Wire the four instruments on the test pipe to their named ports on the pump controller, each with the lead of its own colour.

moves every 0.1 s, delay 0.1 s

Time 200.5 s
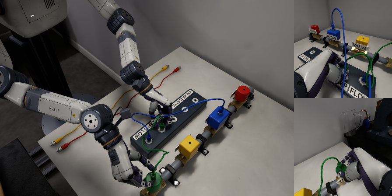C550 R499660314574567494491501400016t515525624i515569626m507544572r490539564l478540558e389629374 L514681373502580441400501498016t515475624i515432625m507456574r490460566l479461559e472643483

R467485518491497509500e462499480 L495471528507503493500e520496526
R468492522490496512500 L495473531509504490500e520494525
R470497525488495513500 L494475532511505488500e518493525
R470497526488495514500 L493474532511506487500e517491524
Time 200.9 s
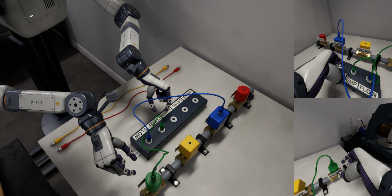C550 R487654320566574489495490401015t515525624i515569626m506543574r490540566l478540559e375629367 L512670384507584447401510502016t515475624i515432625m507456574r490460566l479461559e480641493

R469498526488495514500 L494476532512506488500e516489522
R469497525488495515500l501500501 L495479533513505488500
R469499524489495515500 L497483534514505489500
R470499523490495516500 L499486534514505490500
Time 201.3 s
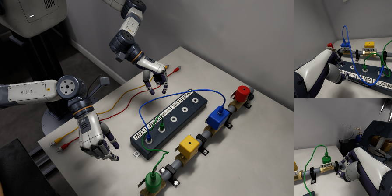C550 R474653330552583480505473404015t515525624i515569626m506543574r490540566l478539559e364628363 L510660397519590460404526512016t515475624i515432625m507456574r490460566l479461559e486638502

R470501521491496517500 L501491535515505491500
R471501520492496517500 L501495534515504493500
R475502517494497515500e491491496 L502498529513503494500e509489517
R480502513496498513500 L503500523511503496500
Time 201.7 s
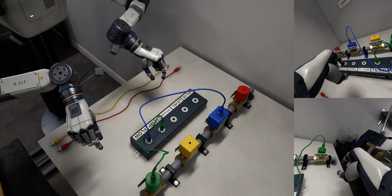C550 R462653339535589471517464408015t515525624i515569626m506543574r490540566l479540560e358626361 L511656412529593476409534524016t515475624i515432625m507456574r490460566l479461559e491634510

R486502508498499509500 L503501516508502497500
R491501505499499506500 L502501510505501499500
R496501502
L500500501501500500500
